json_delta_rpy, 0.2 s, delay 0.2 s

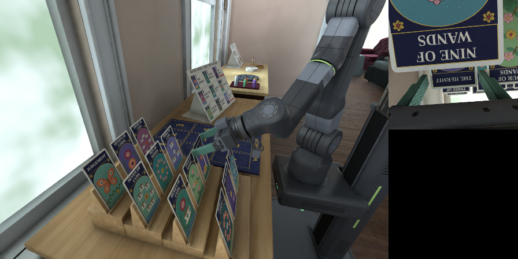R 476 243 149, 85 -2 -53, 2 100 0, 87. Base. Camera 375 724 467, 21 -85 -48, -97 -24 0

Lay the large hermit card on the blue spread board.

{"arm": {"position": {"x": 0.4, "y": -0.3, "z": -0.5}, "grip": 0.74}}
